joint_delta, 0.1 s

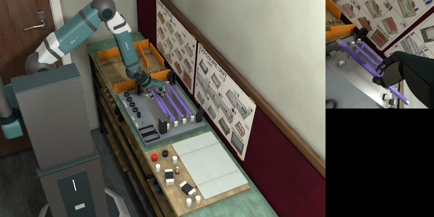R joints 90 50 119 -25 0, 79 -504 938, 0 0 -100, 0 -100 0, 11, tips 15 33 124, 21 59 125, 4 59 126. Torso joints 811. Base. Camera -1275 62 2225, 67 -30 -68, -41 -91 0

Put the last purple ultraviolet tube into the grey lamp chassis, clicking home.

R499551477471497489t500511497i500494498m500495498 B500500500
